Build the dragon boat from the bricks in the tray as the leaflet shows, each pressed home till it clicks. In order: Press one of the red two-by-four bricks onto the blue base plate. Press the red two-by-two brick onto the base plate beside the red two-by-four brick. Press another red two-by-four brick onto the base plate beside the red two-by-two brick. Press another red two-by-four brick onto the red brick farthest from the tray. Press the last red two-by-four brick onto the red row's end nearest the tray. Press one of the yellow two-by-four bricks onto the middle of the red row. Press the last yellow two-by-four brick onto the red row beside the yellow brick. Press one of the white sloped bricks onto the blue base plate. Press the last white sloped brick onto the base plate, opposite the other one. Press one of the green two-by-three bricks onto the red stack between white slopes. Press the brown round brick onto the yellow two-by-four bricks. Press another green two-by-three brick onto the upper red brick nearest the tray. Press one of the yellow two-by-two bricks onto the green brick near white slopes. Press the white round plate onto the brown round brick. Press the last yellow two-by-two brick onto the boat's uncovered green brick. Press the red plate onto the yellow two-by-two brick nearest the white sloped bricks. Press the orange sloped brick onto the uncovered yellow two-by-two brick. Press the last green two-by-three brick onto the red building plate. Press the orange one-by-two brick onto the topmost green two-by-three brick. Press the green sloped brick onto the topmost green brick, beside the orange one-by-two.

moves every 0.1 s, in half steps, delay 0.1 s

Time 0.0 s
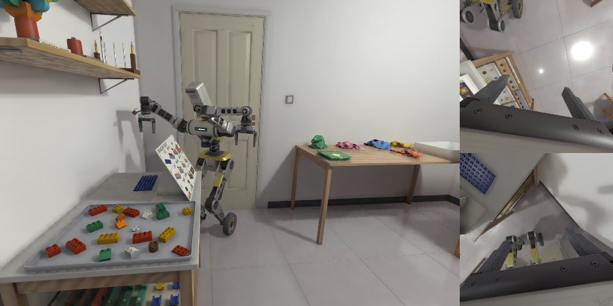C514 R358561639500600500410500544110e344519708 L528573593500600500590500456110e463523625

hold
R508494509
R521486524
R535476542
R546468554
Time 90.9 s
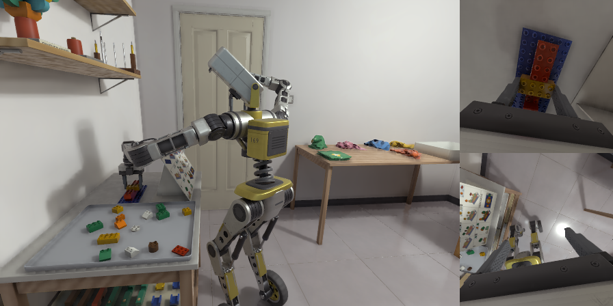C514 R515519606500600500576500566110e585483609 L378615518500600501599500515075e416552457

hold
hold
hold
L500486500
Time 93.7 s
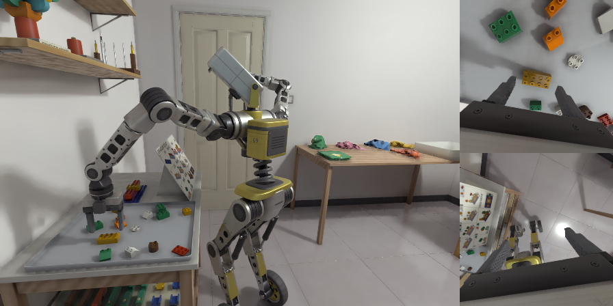C514 R515518606500600500576500566110e585483609 L396611419500600500599500517080e446504420

hold
hold
L500514500500498500500
L500528500
L500534500500498500500
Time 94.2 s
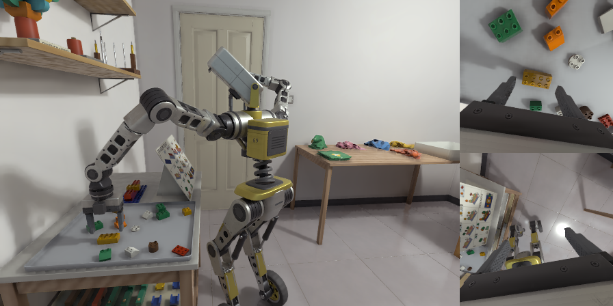C514 R515518606500600500576500566110e585483609 L396614419500600500598500518080e445506420

L500532500
L500524500
L500516500
hold
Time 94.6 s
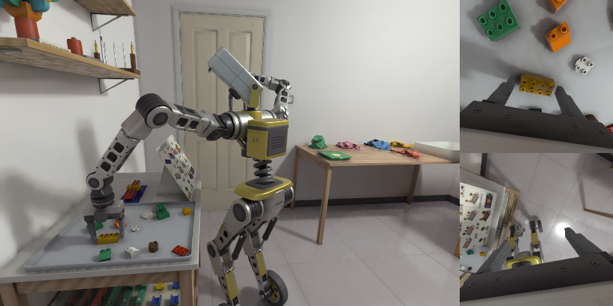C514 R515518606500600500576500566110e585482609 L396619419500600500598500518080e442509421

hold
L500500500500498500460
L500500500500500500460
L500500500500500500460
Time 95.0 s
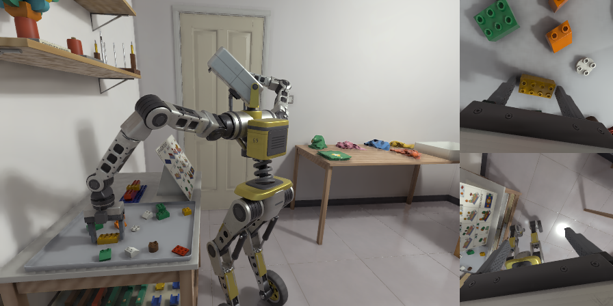C514 R515518606500600500576500566110e585482609 L396620419500600500598500519062e442509421

L500500500500500500490
L500500500500500500490
L500500500500500500490
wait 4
L500486500
L500470504
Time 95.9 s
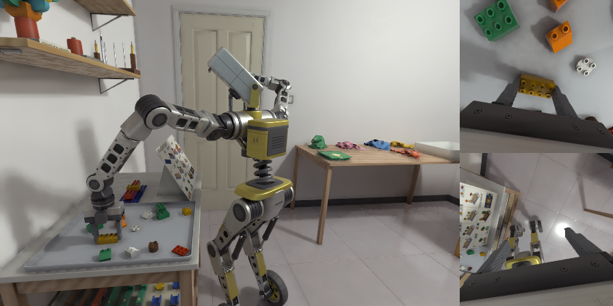C514 R515518606500600500576500566110e585482609 L396619419500600500598500519062e443508421

L497456520
L491452543
L487456571
L481464595500502500500
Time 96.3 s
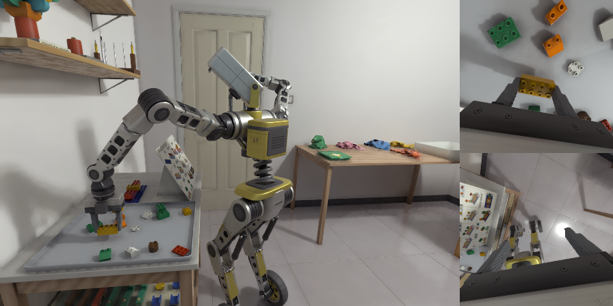C514 R515518606500600500576500566110e585482609 L395610425500600500598500519062e445502422

L479474607e481496515
L480482609e475510514
L480488611500502500500
L478492611
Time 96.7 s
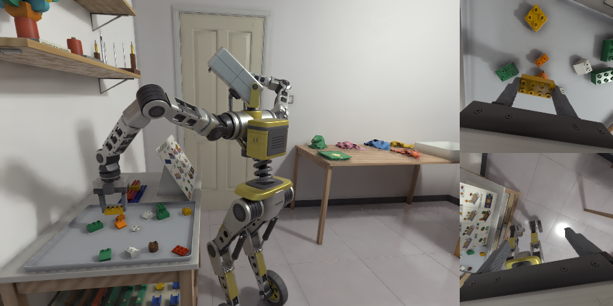C514 R515518606500600500576500566110e585483609 L391605448500600499598500518062e439503426

L478494611
L478496611502502500500
L478498611
L478500611
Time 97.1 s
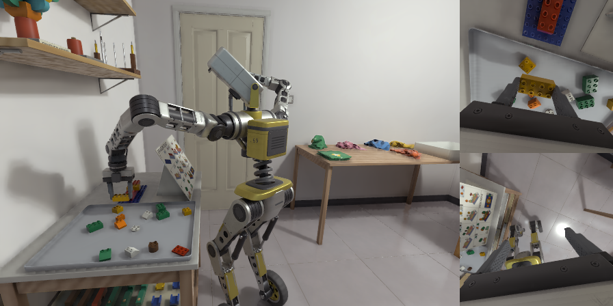C514 R515518606500600500576500566110e585483609 L386603472500600500599500516062e430514430

L478500609
L478502609500502500500
L479504605
L481508597e469590570
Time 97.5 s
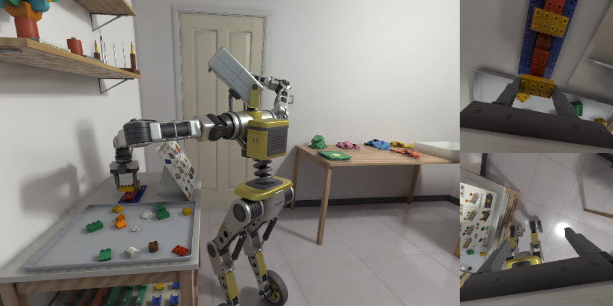C514 R515518606500600500576500566110e585483609 L381604496500600500599500515062e421538440

L487514573
L493518548500502502500
L496516522
L500510506
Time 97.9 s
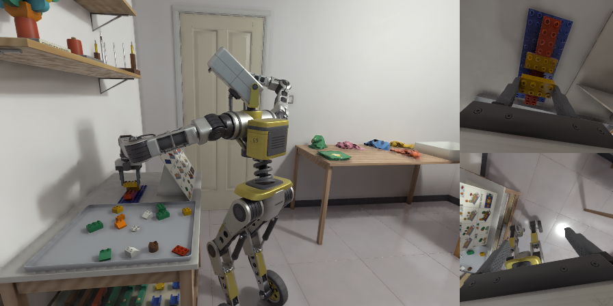C514 R515518606500600500576500566110e585483609 L379607510500600499599500515062e418547450

hold
L500502498
hold
hold
hold
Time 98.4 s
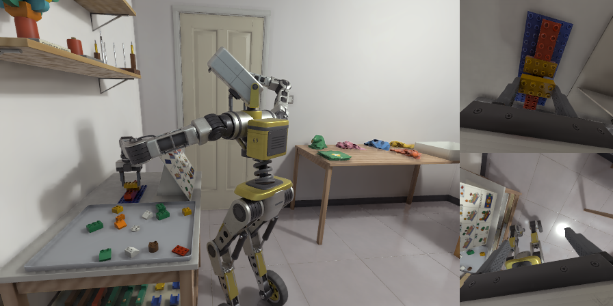C514 R515518606500600500576500566110e585483609 L379608510500600500599500515062e418548450

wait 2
L500506500502500500500
L500510500
L500512500
L500512500
L500516500
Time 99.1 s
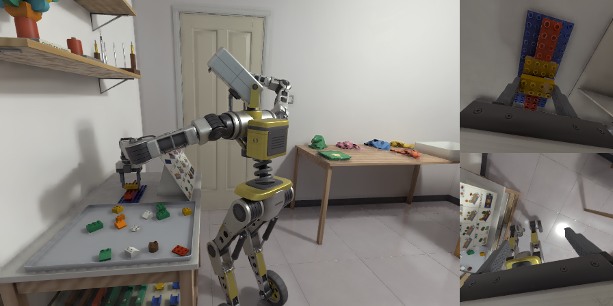C514 R515518606500600500576500566110e585483609 L379610510500600500599500515062e418548450

L500520500
L500518500
L500514500
L502518500
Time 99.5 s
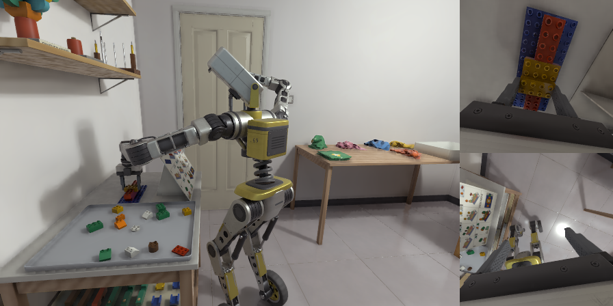C514 R515518606500600500576500566110e585483609 L379613510500600500599500515062e418549450

L504526498498500498500
L504534496
L506542494
L506546494498500498500
